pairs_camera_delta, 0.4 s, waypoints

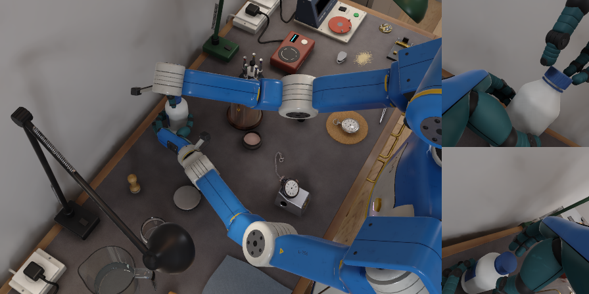R -126 -143 1443, 1 53 85, 7 -85 53, 46, tips 15 16 125, 24 77 125, 7 78 126. L -130 -86 1527, 12 -68 72, 99 10 -7, 62, tips 19 -6 125, 20 -83 125, 4 -83 125. Camera 1309, -1 -53 -85

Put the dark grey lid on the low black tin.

R: position x=+0 y=-5 z=-8 grip=-1 thumb thumb_x=+0 thumb_y=+0 thumb_z=+0 index index_x=+0 index_y=+0 index_z=+0 middle middle_x=+0 middle_y=+0 middle_z=+0 | L: position x=+0 y=+0 z=+0 grip=+17 thumb thumb_x=-3 thumb_y=+6 thumb_z=+0 index index_x=+1 index_y=-10 index_z=+0 middle middle_x=+0 middle_y=-11 middle_z=+0
